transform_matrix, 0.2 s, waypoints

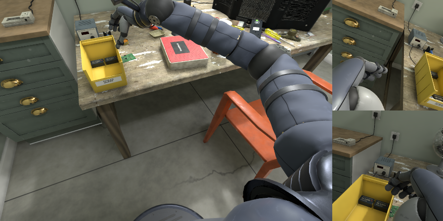R 697 -63 221, 28 52 -81, 95 0 33, 68, tips 15 5 124, 21 88 125, 5 88 125, -12 89 122, -28 89 109. L 543 283 227, 31 -77 -57, -91 -42 8, 96, tips 15 12 123, 21 -106 124, 4 -106 125, -13 -107 122, -28 -104 102. Camera 121 -28 488, 58 -23 -78, -36 -93 0
right matrix: -0.166 0.945 0.282 0.697 0.854 -0.005 0.520 -0.063 0.493 0.327 -0.807 0.221; gripper: 0.068; thumb: 0.015 0.005 0.124; index: 0.021 0.088 0.125; middle: 0.005 0.088 0.125; ring: -0.012 0.089 0.122; little: -0.028 0.089 0.109
left matrix: 0.295 -0.906 0.305 0.543 -0.488 -0.417 -0.766 0.283 0.821 0.077 -0.565 0.227; gripper: 0.096; thumb: 0.015 0.012 0.123; index: 0.021 -0.106 0.124; middle: 0.004 -0.106 0.125; ring: -0.013 -0.107 0.122; little: -0.028 -0.104 0.102

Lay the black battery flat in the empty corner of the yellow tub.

done
